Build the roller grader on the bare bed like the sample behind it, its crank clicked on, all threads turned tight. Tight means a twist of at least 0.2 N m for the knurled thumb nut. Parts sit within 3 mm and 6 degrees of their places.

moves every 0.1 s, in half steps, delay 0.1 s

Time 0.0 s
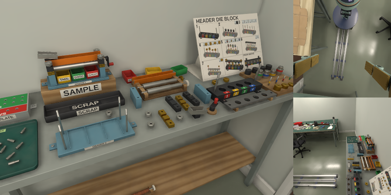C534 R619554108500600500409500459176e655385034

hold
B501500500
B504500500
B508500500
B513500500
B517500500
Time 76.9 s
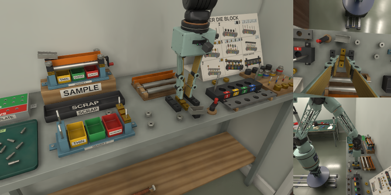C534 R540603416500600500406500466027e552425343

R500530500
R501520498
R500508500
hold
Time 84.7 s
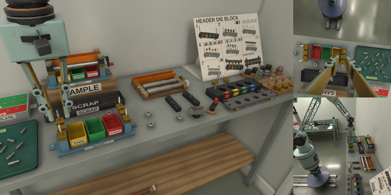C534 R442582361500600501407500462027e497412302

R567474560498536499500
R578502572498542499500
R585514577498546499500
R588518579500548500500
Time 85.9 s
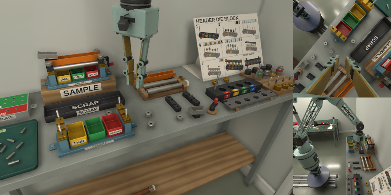C534 R495585409499600499418500558027e527418330

R586518578504546498500
R580516573504542498500
R573516565502538497500
R559514554502532497500
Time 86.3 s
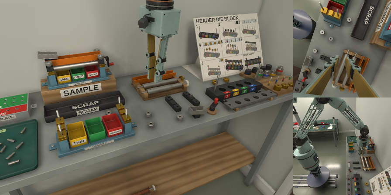C534 R513589426499600498442501581027e537425341

R548510543504526498500
R532506530505518497500
R520504520502512497500
R508504509
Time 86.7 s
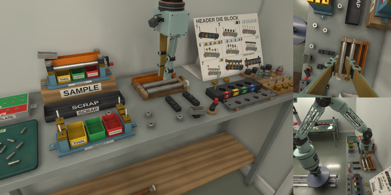C534 R522590434499600499458501591027e543430347

hold
hold
R498498499503500500500
hold
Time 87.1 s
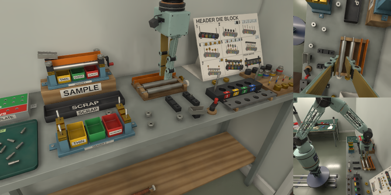C534 R523591435500600500459500591027e543431347

hold
R497526500
R497552500
R497560500
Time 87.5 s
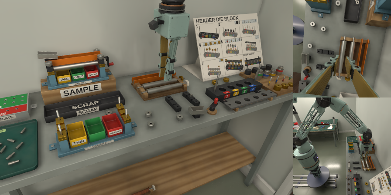C534 R522594435500600500459500591027e543431348

R498548499
R498536499
R500530500
R501514498
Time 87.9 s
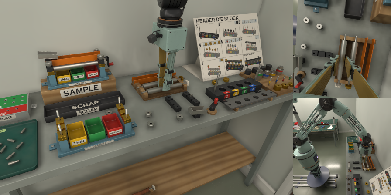C534 R522605435500600500459500591027e541437352

hold
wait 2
R500500500500500500485
hold
hold
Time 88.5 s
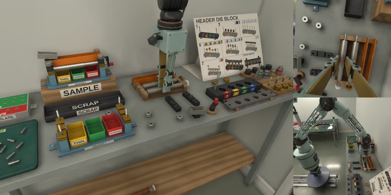C534 R522606435500600500459500591027e541438353

hold
hold
hold
hold
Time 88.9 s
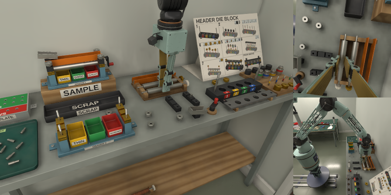C534 R522606435500600500459500591021e541438353

hold
R499472502
R498440499
R489410489
R477400474
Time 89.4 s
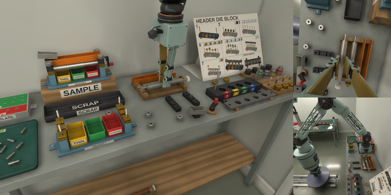C534 R522597434500600500459500591021e542435350

R459418452
R442444431
R429472422
R426484413
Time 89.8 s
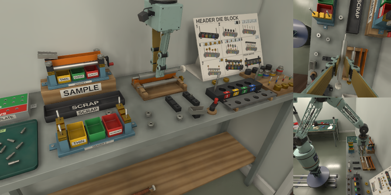C534 R512583423500600502459498591021e539422338

R424492412
R422492411
R422492411
R422492411
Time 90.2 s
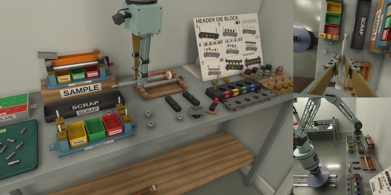C534 R495581403500600502459499591021e529414326

R424492412
R424492412
R424492412
R424494415
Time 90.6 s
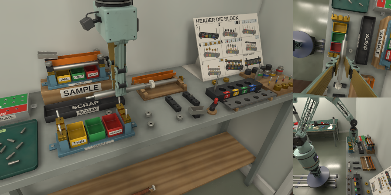C534 R479580384500600502459499591021e520409315

R433500424
R444508436
R462526455
R477538474
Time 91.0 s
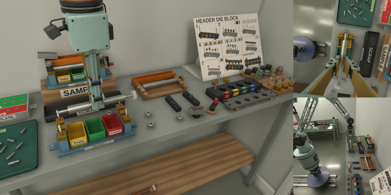C534 R465581368501600501459499591021e512407306

R490538490
R498526499
R502512501
hold
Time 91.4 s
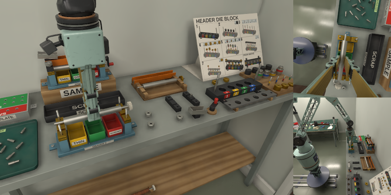C534 R463589366500600500459500591021e507411308

hold
hold
R500506500
R498514499
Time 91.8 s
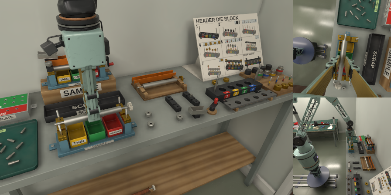C534 R463589366500600500459500591021e507411309

R497514500
R500508500
R500506500
R500506500
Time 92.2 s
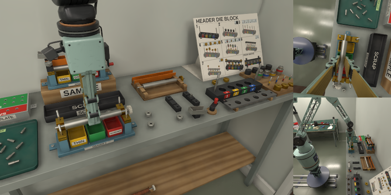C534 R463592366500600500459500591021e506412310

R500502500
hold
hold
R500502500
R500508500
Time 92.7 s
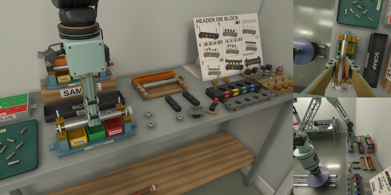C534 R463593366500600500459500591021e505413311

R500510500
R500508500
hold
hold
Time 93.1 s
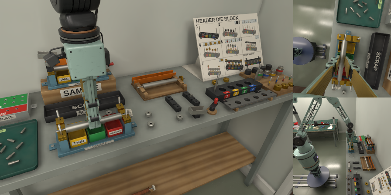C534 R463596366500600500459500591021e504415312

R500502500500498500510
hold
R500502500500500500500
hold
hold
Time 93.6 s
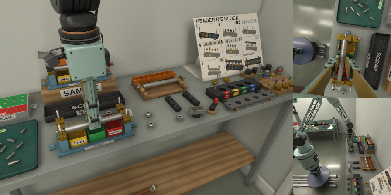C534 R463596366500600500458500591031e504415312

hold
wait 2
R500470500
R503440502
R511420511
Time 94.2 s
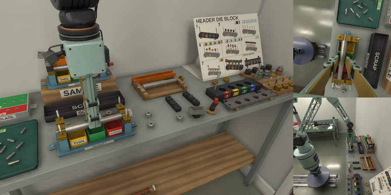C534 R463592366500600500458500591031e505414311

R519426528
R534444547
R548470568
R560498585
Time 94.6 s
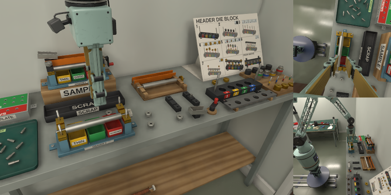C534 R469577374499600501458499591031e514406307

R565514592
R567520596
R568522594
R568522594
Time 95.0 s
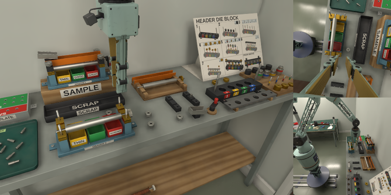C534 R482580394499600499458501591031e521412319

R568522594
R568522594
R567522596
R568522594
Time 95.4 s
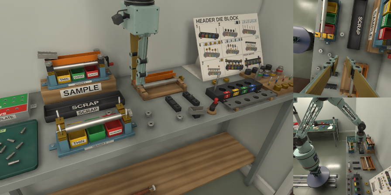C534 R497584414499600498458501591031e528420332

R567522593
R562520587
R557518580
R548516566
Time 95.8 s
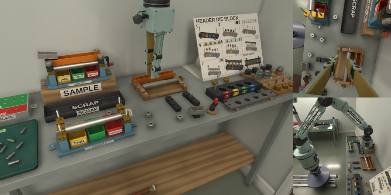C534 R510588434499600498458501591031e536430345

R538514552
R526508535
R517506524
R507502511
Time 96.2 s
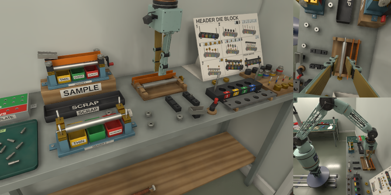C534 R518591444499600499458501591031e540437352

hold
hold
hold
R497526500
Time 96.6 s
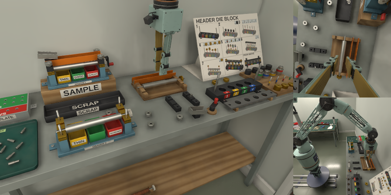C534 R518591445500600500458500591031e541437352

R497550500
R497558500
R498546499500502500500
R498536499
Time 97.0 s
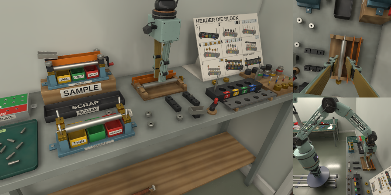C534 R518600445500600500459500591031e539442355

R500530500
R501516498
R501502498
R500498500
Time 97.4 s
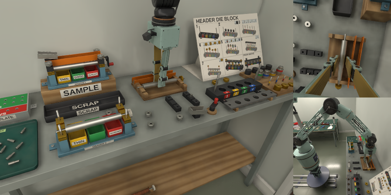C534 R518605445500600500459500591031e539445357

hold
R500500500500500500481
hold
hold
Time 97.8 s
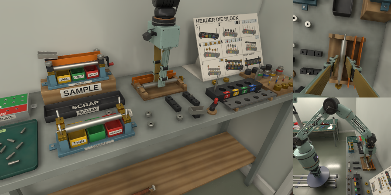C534 R518605445500600500459500591031e539445357

hold
hold
hold
hold
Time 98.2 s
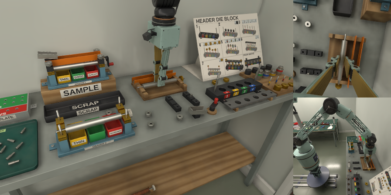C534 R518605445500600500459500591021e539445357

hold
hold
hold
hold
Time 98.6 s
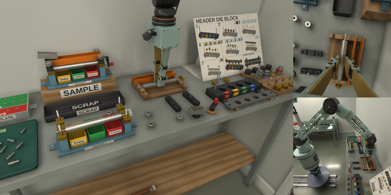C534 R518605445500600500459500591021e539445357

hold
hold
hold
hold
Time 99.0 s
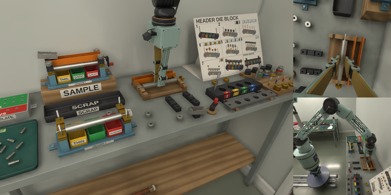C534 R518605445500600500459500591021e539445357

hold
hold
hold
R500472500
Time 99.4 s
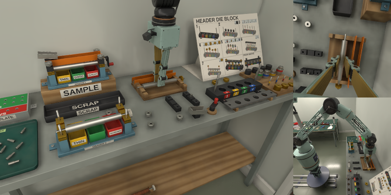C534 R518605445500600500459500591021e539445357

R498440499
R490410487497500498500
R477404474492500497500
R457420451488500493500
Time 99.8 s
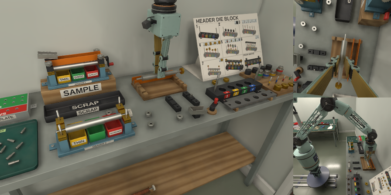C534 R516592443500600499459501591021e539439353

R442444431482500491500
R428474420476498489500
R424488415473498489500
R422496411473500489500
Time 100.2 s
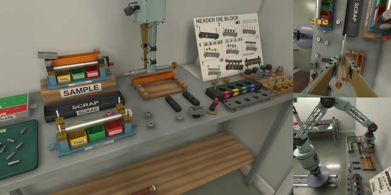C534 R503582428507599486459516590021e531434347

R424496409473500489500
R422496408472500491500
R424496409472500491500
R422496411473500489500
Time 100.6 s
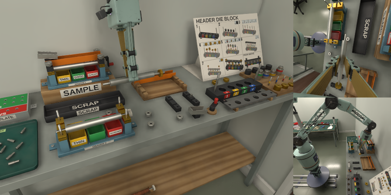C534 R487581408516593468461536585021e517438345

R421496410473502489500
R424496409472502491500
R427498412473500492500
R432504421476500491500
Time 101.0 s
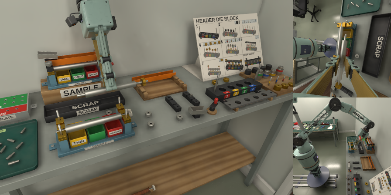C534 R470580389523584451465554577021e503445343

R442510434481502492500
R462528455484502495500
R478540473488502499500
R490540487
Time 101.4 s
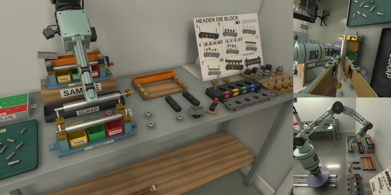C534 R460584376528577442468564570021e492454343

R498528496
R500512500
hold
hold
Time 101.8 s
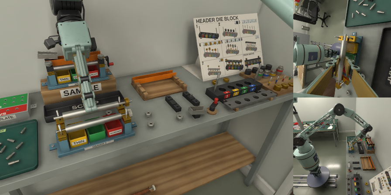C534 R459590375527576440469565569021e491459345

hold
R500506500498500499500
R500514500
R500516500
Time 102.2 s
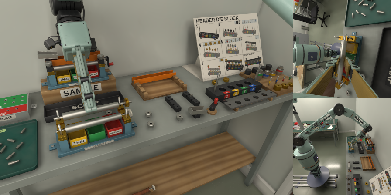C534 R459591375527576440469565569021e491459345

R502510501
R502508501
R500506500
hold
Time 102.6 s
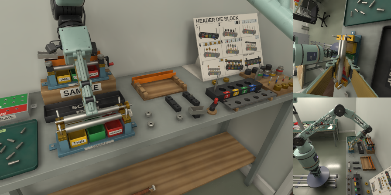C534 R459594375527575440469566569021e490461346

R500500500
R500498500
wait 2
R499502502
R500508500
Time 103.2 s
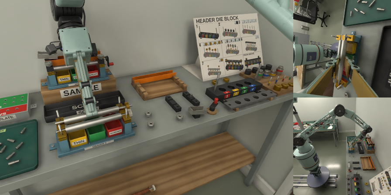C534 R459594375527576440469566569021e490461346

R500512500
R500508500
R499502502
hold
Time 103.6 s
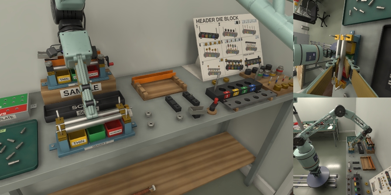C534 R459597375527575440469566569021e489463347

hold
R500502500500500500510
R500502500500500500508
hold
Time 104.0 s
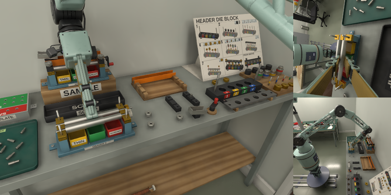C534 R459597375527575440469566569024e489463347

hold
hold
hold
hold
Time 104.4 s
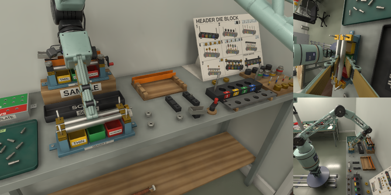C534 R459597375527575440469566569029e489463347

hold
hold
R494474513
R490448525
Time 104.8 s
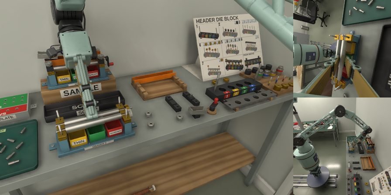C534 R459597375527575440469566569029e489463347

R494432523500498503500
R505436517501496506500
R522456527503488512500
R539482548504476521500
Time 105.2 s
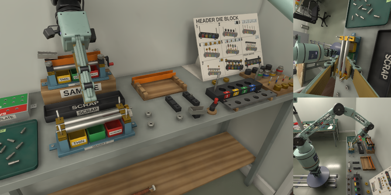C534 R459583380526577442465564569029e492458345

R557506570505462532500
R575518582510452539500
R593522576515446542500
R601524562518442542500
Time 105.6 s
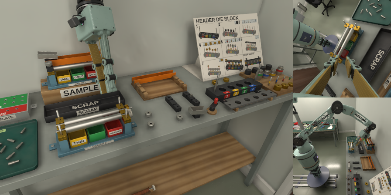C534 R473585396521586453431547555029e502452347

R611524547522440537500
R614522533522438533500
R615520525525436530500
R614520523525438527500
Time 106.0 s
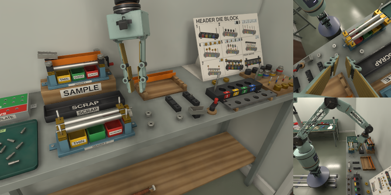C534 R497590406512595472404518520029e519438345

R610518523524440521500
R602518522525444517500
R588516518521452512500
R571512513518462506500
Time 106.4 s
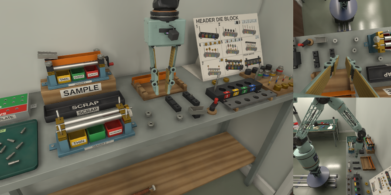C534 R520595411502600491402500478029e537425341

R548510510513472503500
R532506505509482502500
R515504504506490499500
hold
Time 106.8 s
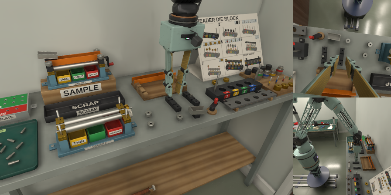C534 R530597413499600500408499460029e546422339

hold
R501500498
hold
hold
